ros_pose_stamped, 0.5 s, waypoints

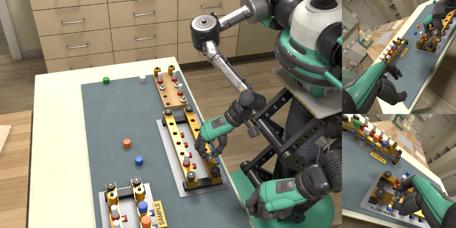R 432 123 83, 3 -1 -100, 97 -25 3, 14, tips 15 31 124, 24 60 125, 6 60 125, -10 43 56, -22 42 51. L 417 419 170, 0 -1 -100, -85 53 0, 42, tips 15 -18 124, 24 -75 126, 6 -75 125, -9 -40 66, -21 -39 60. Base. Camera 821 857 945, -26 -72 -65, -94 34 0
right_pose: {position: {x: 0.4319, y: 0.1228, z: 0.0834}, orientation: {x: 0.791, y: 0.611, z: 0.008, w: 0.015}}
right_gripper: {position: 0.0143}
right_thumb: {thumb_x: 0.0151, thumb_y: 0.0308, thumb_z: 0.1241}
right_index: {index_x: 0.0236, index_y: 0.0602, index_z: 0.1251}
right_middle: {middle_x: 0.0061, middle_y: 0.0600, middle_z: 0.1251}
right_ring: {ring_x: -0.0100, ring_y: 0.0432, ring_z: 0.0557}
right_little: {little_x: -0.0218, little_y: 0.0421, little_z: 0.0512}
left_pose: {position: {x: 0.4169, y: 0.4187, z: 0.1698}, orientation: {x: 0.487, y: -0.873, z: 0.003, w: 0.002}}
left_gripper: {position: 0.0418}
left_thumb: {thumb_x: 0.0153, thumb_y: -0.0181, thumb_z: 0.1244}
left_index: {index_x: 0.0240, index_y: -0.0749, index_z: 0.1255}
left_middle: {middle_x: 0.0063, middle_y: -0.0749, middle_z: 0.1249}
left_ring: {ring_x: -0.0095, ring_y: -0.0400, ring_z: 0.0656}
left_little: {little_x: -0.0209, little_y: -0.0394, little_z: 0.0597}
base: {forward: 0.0000, left: 0.0000, turn_left: 0.000}

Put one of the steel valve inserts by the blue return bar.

right_pose: {position: {x: 0.4316, y: 0.1227, z: 0.0634}, orientation: {x: 0.791, y: 0.612, z: 0.008, w: 0.020}}
right_gripper: {position: 0.0007}
right_thumb: {thumb_x: 0.0171, thumb_y: 0.0573, thumb_z: 0.1141}
right_index: {index_x: 0.0216, index_y: 0.0463, index_z: 0.1201}
right_middle: {middle_x: 0.0051, middle_y: 0.0470, middle_z: 0.1191}
right_ring: {ring_x: -0.0101, ring_y: 0.0435, ring_z: 0.0554}
right_little: {little_x: -0.0215, little_y: 0.0421, little_z: 0.0512}
left_pose: {position: {x: 0.4176, y: 0.4180, z: 0.1708}, orientation: {x: 0.487, y: -0.873, z: 0.003, w: 0.002}}
left_gripper: {position: 0.0414}
left_thumb: {thumb_x: 0.0151, thumb_y: -0.0182, thumb_z: 0.1244}
left_index: {index_x: 0.0234, index_y: -0.0742, index_z: 0.1255}
left_middle: {middle_x: 0.0064, middle_y: -0.0751, middle_z: 0.1249}
left_ring: {ring_x: -0.0095, ring_y: -0.0401, ring_z: 0.0657}
left_little: {little_x: -0.0208, little_y: -0.0393, little_z: 0.0597}
base: {forward: 0.0001, left: -0.0001, turn_left: 0.000}
